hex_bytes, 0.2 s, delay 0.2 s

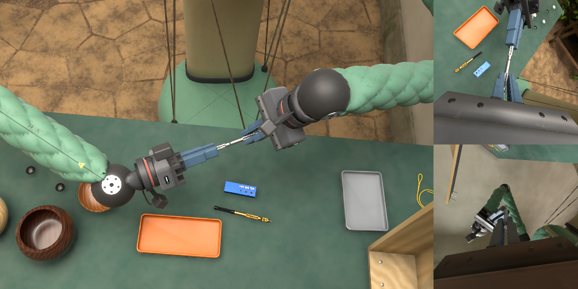R 8 862 393, 93 -2 37, -26 67 70, 8. L 88 849 422, -54 84 2, -36 -26 90, 8. Camera 1840, 2 90 43, 100 -2 0

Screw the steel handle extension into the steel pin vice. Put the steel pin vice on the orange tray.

7FA7F87FB7F27F8D4EF3C800800800800800800FFF
